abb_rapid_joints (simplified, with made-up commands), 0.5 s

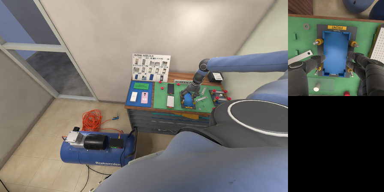R joints 62 89 -94 105 -59 -9 48, 466 -707 64, 0 0 -100, 56 83 0, 64, tips 0 -43 176, 15 43 178, -15 43 178. Torso joints 930. Base. Head -28 52. Camera 120 -47 878, 54 -28 -79, -47 -88 0
MoveAbsJ [62.0,88.8,-94.1,105.0,-58.9,-9.1,47.7], v10, fine, tool0;
g_MoveTo 63.6;
Set_thumb [0.0,-43.4,176.2];
Set_index [15.2,42.7,177.8];
Set_middle [-15.2,42.7,177.7];
Set_torso [929.7];
Set_base [0.0,0.0,0.0];
Set_head [-28.0,52.0];

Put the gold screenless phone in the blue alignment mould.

MoveAbsJ [64.2,87.5,-89.8,111.1,-66.2,-10.6,57.4], v200, fine, tool0;
g_MoveTo 50.8;
Set_thumb [0.0,-34.4,175.2];
Set_index [15.2,34.8,177.3];
Set_middle [-15.2,35.1,177.3];
Set_head [-27.9,52.0];
